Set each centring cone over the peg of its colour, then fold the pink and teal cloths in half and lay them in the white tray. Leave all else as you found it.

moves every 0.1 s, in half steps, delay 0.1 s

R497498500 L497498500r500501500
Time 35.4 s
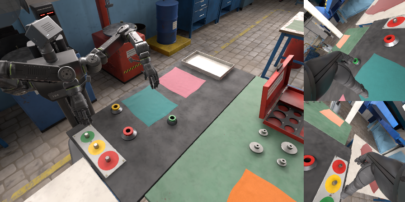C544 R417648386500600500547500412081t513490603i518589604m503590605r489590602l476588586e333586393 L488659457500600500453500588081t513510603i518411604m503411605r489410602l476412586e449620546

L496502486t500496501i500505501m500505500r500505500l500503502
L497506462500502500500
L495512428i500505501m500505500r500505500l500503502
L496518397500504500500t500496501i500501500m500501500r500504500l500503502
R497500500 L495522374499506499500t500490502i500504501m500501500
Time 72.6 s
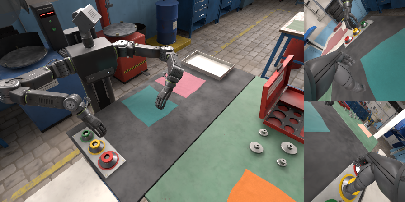C544 R422683394499600501588501453064t513501605i518577606m503577605r490577603l477578590e327624407 L506681435499600498568502573063t513499604i518423605m504423605r489423603l477422591e518648524

R559496634501456499500 L499498501
R559496634501456499500
R559496634501456499500
R559496634501456499500
R559496634500456497500e596484495
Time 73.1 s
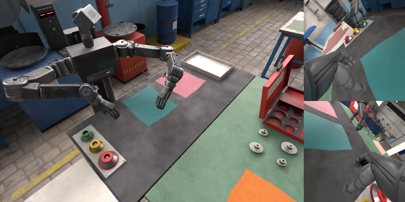C544 R434682420499600500598501482064t513501605i518577606m503577605r490577603l477578590e340619405 L507681435499600498568502573063t513499604i518423605m504423605r489423603l477422591e518648524

R559496634501458496500e602484500
R559496634501458496500
R559496634503456497500
R559496634501456499500
R561496633501456499500
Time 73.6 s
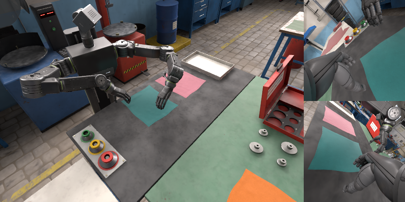C544 R447682447500600500599500512064t513501605i518577606m503577605r490577603l477578590e360616405 L507681435499600498568502574063t513499604i518423605m504423605r489423603l477422591e518648524

R561496633500456497500e619494535
R558496633503458497500e617496544
R556496632503458497500
R553496626503460497500
R547496607501466496500
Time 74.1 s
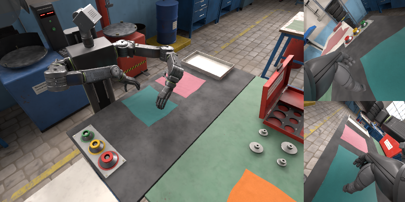C544 R459681474500600500591500541064t513501605i518577606m503577605r490577603l477578590e385614412 L507681435499600498568502574063t513499604i518423605m504423605r489423603l477422591e518648524

R535496583501472496500
R521496551
R508498526501492499500
hold
hold
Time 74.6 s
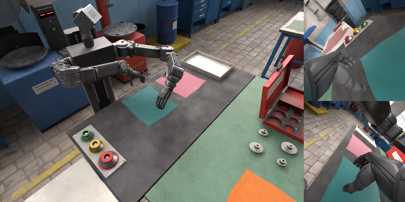C544 R466681487501600501584498555064t513501605i518577606m503577605r490577603l477578590e398616420 L507681435499600498568502574063t513499604i518423605m504423605r489423603l477422591e518648524

hold
hold
hold
R496500499
R496500496
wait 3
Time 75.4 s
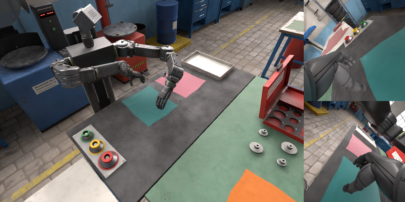C544 R466681486502600501584498555064t513501605i518577606m503577605r490577603l477578590e398616419 L507681435499600498568502574063t513499604i518423605m504423605r489423603l477422591e518648524

hold
R496516502 L494516500
R494538503 L493536499e500506497
R493564502 L492562500500502500500
R493580502 L493578499
R493586502 L492586500
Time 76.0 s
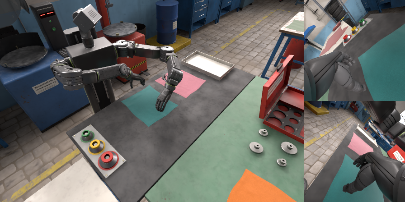C544 R465687487501600501584498555064t513501605i518577606m503577605r490577603l477578590e399619419 L506687435499600499568502573063t513499604i518423605m504423605r489423603l477422591e518649524

R493586502 L490584499
R494570503 L492570500500500500500
R496554502 L494554500
R497536500 L496536502
R497526500 L497526500
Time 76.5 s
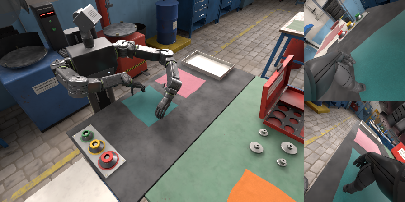C544 R465703487501600501584498555064t513501605i518577606m503577605r490577603l477578590e402630419 L505702434498600499568502573063t513499604i518423605m504423605r489423603l477422591e517656524

R497516500 L497514500
hold
hold
L499502501
hold
Rt500501500
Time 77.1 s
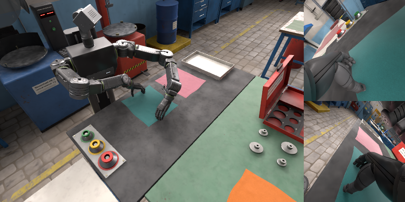C544 R465705487501600501584499555064t512501604i518577606m503577605r490577603l477578590e402633419 L505705435499600499568502573063t513499604i518423605m504423605r489423603l477422591e516657524

R499504501t500505500i500497500m500495500r500496500l500496501 Lt500493500i500506500m500505500r500504500l500505501
R499506501 L499504501
R500506503t500506500m500495500r500496500l500496501e498520496 L497506500r500504500l500505501
R501506501i500496500m500495500r500496500l500494500e498528496 L497506500t500496500i500506500m500505500r500504500l499502499
R503506503t501502500r500496500e500530497 Lt500498500r500504500
R503506503i500496500m500495500r500496500l500495500 Li500505500m500505500r500505500
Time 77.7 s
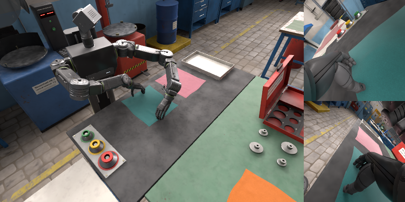C544 R465705487501600501584498555062t512500604i517575605m503573605r490571603l477570592e402635418 L505705435499600499568502573057t513498604i518431605m504425605r490429603l477430592e516657524

R504506504i500496500r500495500l500495500 Li500505500r500505500l500502499
R504506504i500495500m500495500r500495500l500494500e500518497 Li500505500m500505500r500505500l500505500
R504506504t500503500m500495500r500495500e499526499 Li500505500r500505500l500506500
R504506504i500495500m500495500r500495500l500495500e500534497 Li500505500m500505500r500505500l500506500
R504506504i500495500m500495500r500495500l500495500 Li500505500m500505500r500506500l500506500
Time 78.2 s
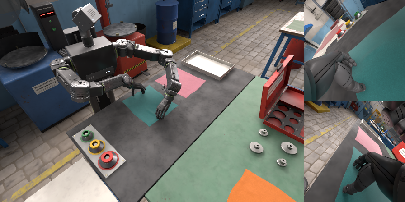C544 R466705488502600501584498555059t512499604i517571605m503569605r490565603l477563592e403637418 L505705434499600498568502573055t513499604i518434605m504428605r490435603l477435592e516656524

R504506504t500503500i500495500r500494500l500495500 Lr500506500l500506500
R504506504i500495500m501495500r500494500l500495500 Li500505500m500505500r500506500l500505500
R504506504i500495500m500495500r500494500l500495500e500522500 Li500506500m500505500r500506500l500505500
R504504504i500495500m500495500r500494500l500495500e499524499 L500504503m500505500r500506500l500505500
R504504504i500495500m500495500r500494500l500495500e497528497 Li500502499m500505500r500506500l500505500
